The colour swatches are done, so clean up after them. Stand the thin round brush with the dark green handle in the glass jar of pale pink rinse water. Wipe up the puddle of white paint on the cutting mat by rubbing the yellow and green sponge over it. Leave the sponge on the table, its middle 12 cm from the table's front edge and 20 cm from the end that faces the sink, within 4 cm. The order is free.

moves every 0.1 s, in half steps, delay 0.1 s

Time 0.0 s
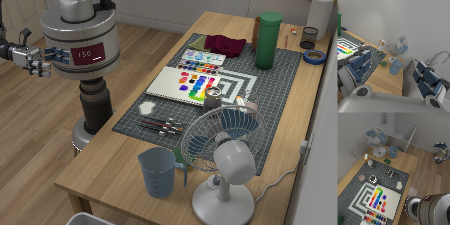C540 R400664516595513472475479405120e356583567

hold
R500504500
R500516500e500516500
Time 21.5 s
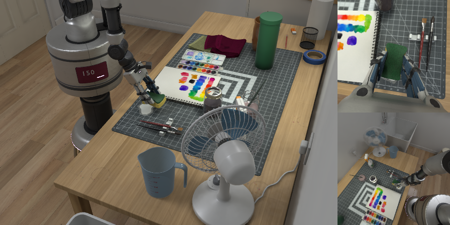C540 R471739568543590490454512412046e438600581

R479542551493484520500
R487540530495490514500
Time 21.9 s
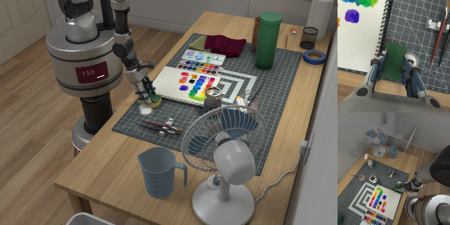C540 R468747576534593489460504408046e445605583

hold
R500506500
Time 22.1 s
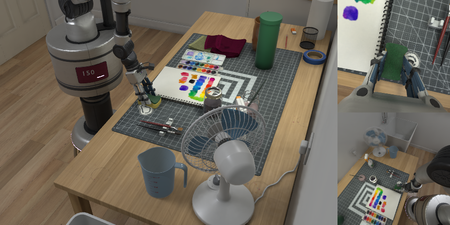C540 R467748576534593489460504408046e446606583

hold
hold
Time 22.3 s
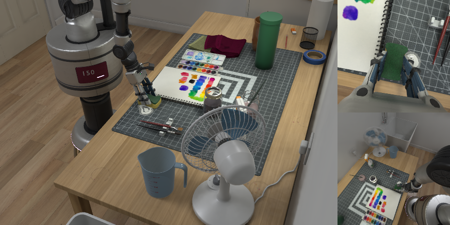C540 R468748576534593489460504408047e446606583

hold
R499492496
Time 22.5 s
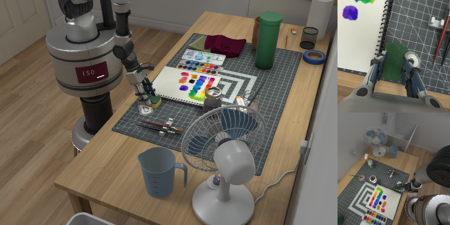C540 R468748576534593489460504408047e446606583

R495482489
R491480473
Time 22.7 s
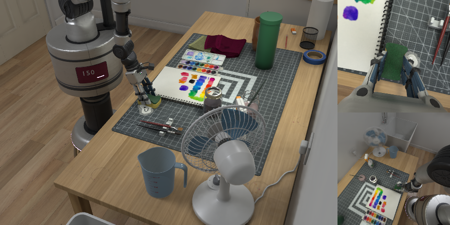C540 R467747575534593489460504408046e444605583

R485488460
R485504459
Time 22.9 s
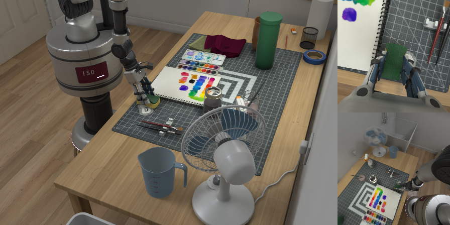C540 R466745571534593489460504408046e441603581

R487516466
R493520481
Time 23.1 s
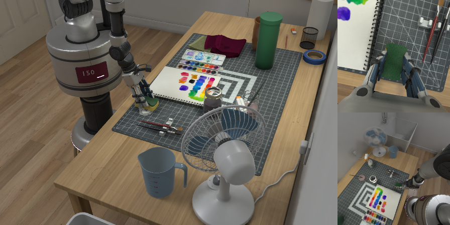C540 R464747568534593490460504408046e439605578

R498514492
R498498494
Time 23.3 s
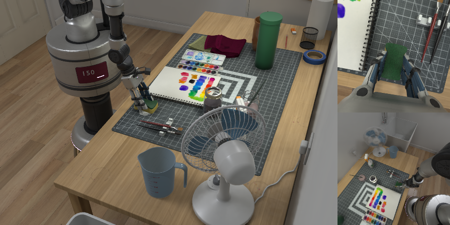C540 R464748567534593490460504408046e439606577

R499484488
R497480472
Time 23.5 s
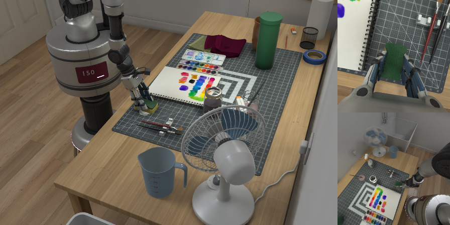C540 R464747566534593490460504408046e438605577

R493486458
R491504457
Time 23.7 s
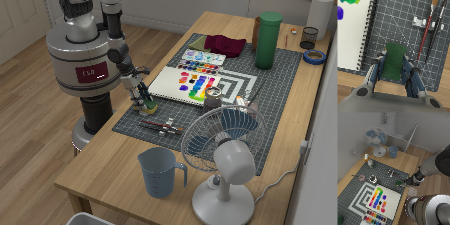C540 R463745562534593489460504408046e435604576

R494516462
R497520480
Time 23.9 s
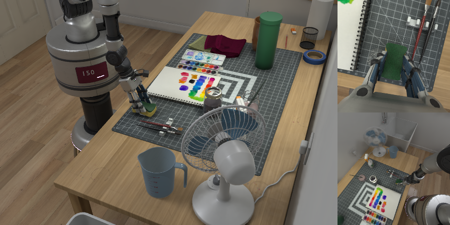C540 R462747558534593490460504408046e434605573

R502516491
R511510493
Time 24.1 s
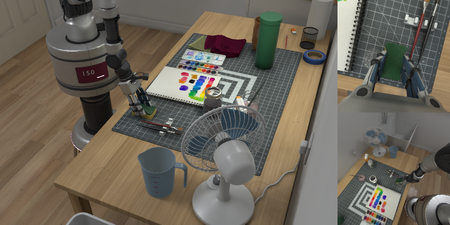C540 R462748557534593490460504408047e434607572

R522504490
R531502485
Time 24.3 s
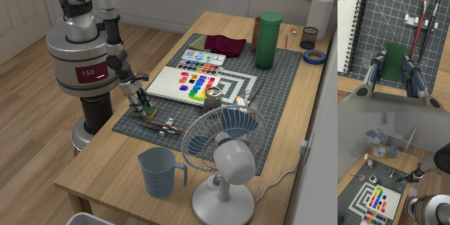C540 R463749556534594490460504408047e435607572

R529502486
R492502502
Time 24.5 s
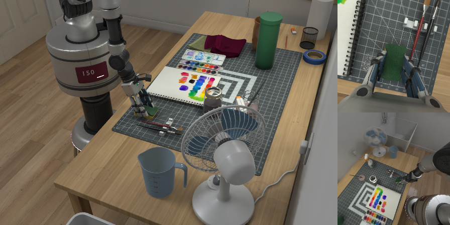C540 R466749555534594490460504408047e436608573

R454502521
R428502532
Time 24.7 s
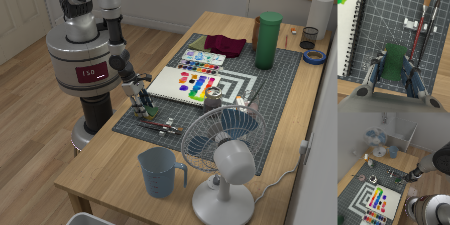C540 R463748556534593489460504408046e434607572

R428504534
R478504512
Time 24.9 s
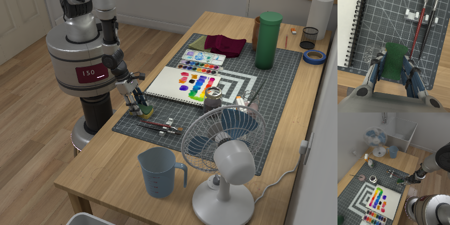C540 R455748560535593489460504408046e431607570

R536504486
R571502471
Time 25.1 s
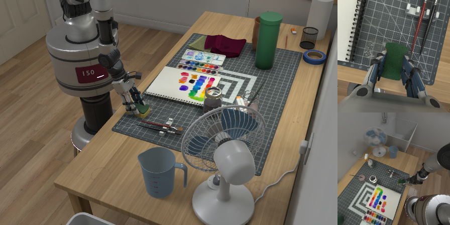C540 R457749559534593489460504409047e432607571

R574502468
R527502499
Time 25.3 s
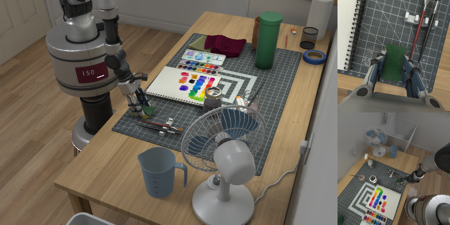C540 R464749556534594490460504408047e435607573

R473502532
R441502551
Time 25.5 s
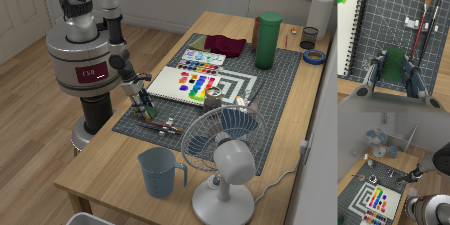C540 R462748559534594489460504409046e435607573

R446504552
R500504529
